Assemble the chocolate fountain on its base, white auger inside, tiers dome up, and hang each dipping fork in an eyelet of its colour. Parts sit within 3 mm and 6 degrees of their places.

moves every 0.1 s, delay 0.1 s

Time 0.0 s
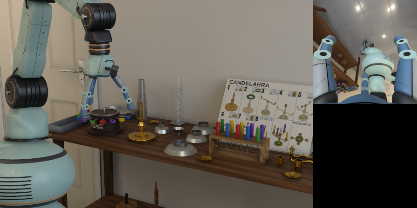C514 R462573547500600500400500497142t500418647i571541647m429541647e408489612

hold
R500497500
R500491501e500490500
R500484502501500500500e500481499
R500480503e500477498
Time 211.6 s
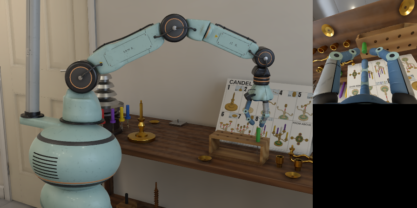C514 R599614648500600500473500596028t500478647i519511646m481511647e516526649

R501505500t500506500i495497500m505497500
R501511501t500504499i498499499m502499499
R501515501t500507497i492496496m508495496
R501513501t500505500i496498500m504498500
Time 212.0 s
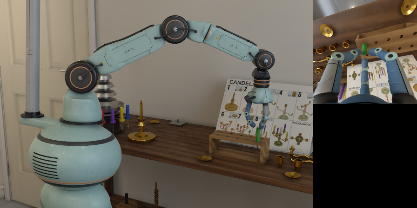C514 R599618649500600500473500596020t500482646i516509646m484509646e517527649

R501508500t500503501i499499501m502499501
R500503500t500497501i504502502m501500502
Rm503498500
R500500500t500504498i495497498m504498498
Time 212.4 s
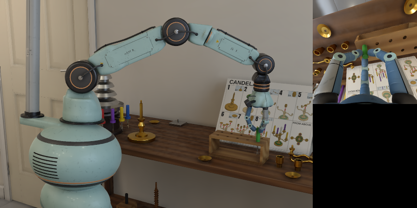C514 R600621649500600500473500596016t500484646i515509646m487507647e518529649

Rt500512496i487492494m511494494
Rt500504501i497498501m501499501
R500497500t500501499i497498498m504497498
R500492500t500506496i490493494m512493493
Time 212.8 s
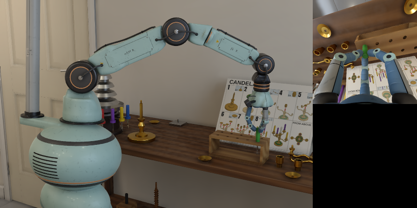C514 R600621649500600500473500596011t500486646i513508646m490506646e518529649

R500480500t500513492i483490488m518490487
R499467500i484491490m517491489
R494458503t500510495i486493492m513493492
R486454507499501500500t500508496i489494494m510495494
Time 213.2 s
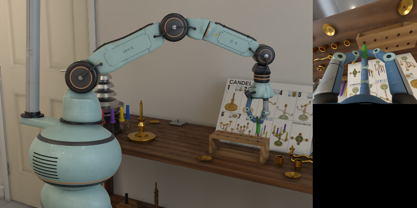C514 R599610649500600500473500596009t500486645i513507645m491505645e516525649

R474459513499503500500
R463468518500504501500m511494494
R457475521500504501500
R454480523500504501500t500510495i487492492m513493492
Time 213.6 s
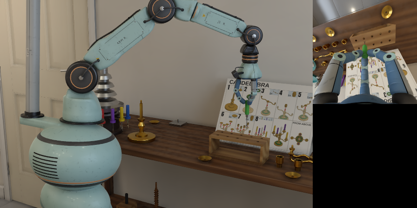C514 R587593655500600500477500597010t500486645i513507645m491505645e505509652

R452483523500504501500t500511494i485491491m515492491
R452485523500504501500t500512494i484491490m516492490
R452486523500504501500
R452487523500505501500
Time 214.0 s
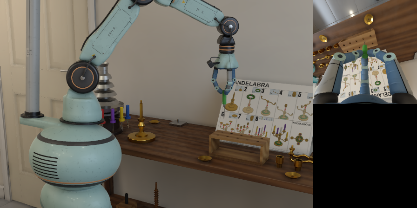C514 R566586665500600500483500599009t500486645i513507645m491505645e487493656

R451489522500505501500
R452490522500505501500
R451490523500505501500
R451490522500505501500
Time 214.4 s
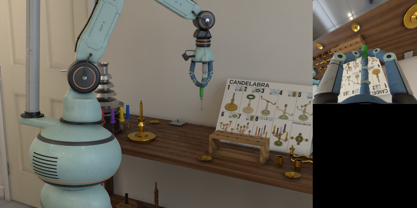C514 R544581675501600499491501600009t500487645i513507645m491505645e469483658

R451490523501505501500
R451491523501505501500
R451492523500505501500
R451493522500505501500
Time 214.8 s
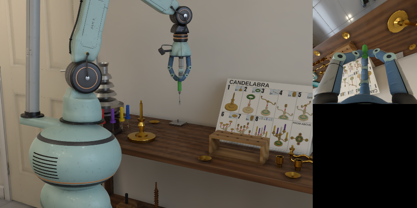C514 R522577685500600500499500600009t500487645i513507645m491505645e451478656

R451494523500506501500
R451495523500506501500
R451495522500505501500
R450496523501505501500
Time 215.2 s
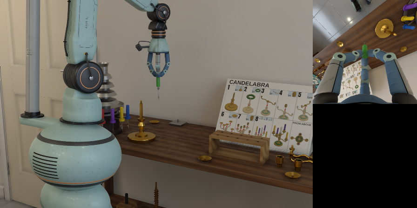C514 R503575693501600499507501600009t500487645i513507645m491505645e437475651

R450497523501505501500
R451498522500505501500
R450500523500505501500
R449501523501505501500
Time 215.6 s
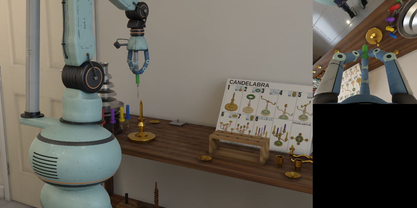C514 R481574703501600499514500599009t500487645i513507645m491505645e431475642

R450503523501505501500
R451505522500505501500
R451509522500505501500
R450513522501505501500
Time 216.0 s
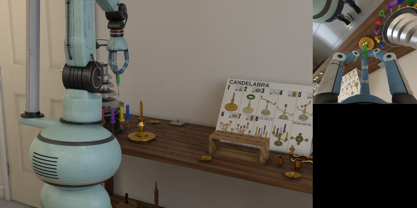C514 R456575713501600499523500597009t500487645i513507645m491505645e434475638

R452518521501504501500
R455523520500504502500
R461532518500504502500
R468539515501504501500
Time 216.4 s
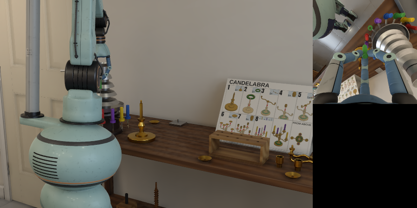C514 R436585722501600499529500596009t500487645i513507645m491505645e438475647

R478539510501503501500
R487535506500502501500
R494524503
R498512501501501500500
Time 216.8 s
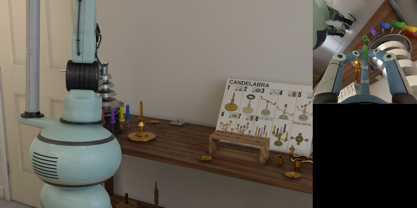C514 R428599725500600499533501594009t500487645i513507645m491505645e437477663

Rt500510494i487492492m513495492
R500501500t500508496i490493494m510496494
hold
hold
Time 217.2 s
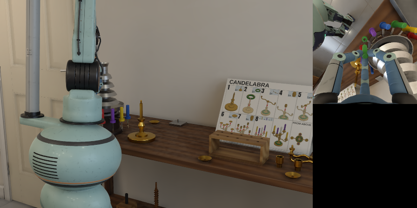C514 R427602726500600500534500594010t500487645i513507645m491505645e436478666

hold
hold
R500502500
R501506500
R501510500
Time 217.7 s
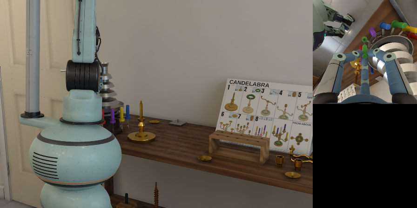C514 R428603726500600500534500594010t500486645i513507645m491505645e436478666

R500514500
R500522500
R499529500500500499500
R499528500i488493493m511495494
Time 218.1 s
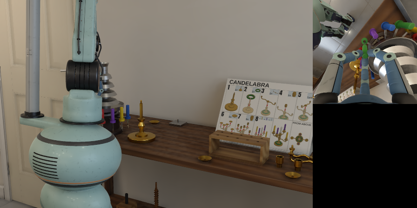C514 R428609726500600500534500594010t500486645i513507645m491505645e436479672

R499523500t500510495i486492492m513494493
R500516500500500500500t500511494i485492491m513493492
R500510500
R500505500
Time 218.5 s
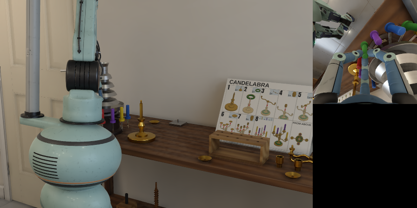C514 R427620726501600500534500594010t500487645i513507645m491505645e435483681

Rt500508496i488493493m511495494
Ri489493494m510496495
hold
Rt500506497i491495495m508497496
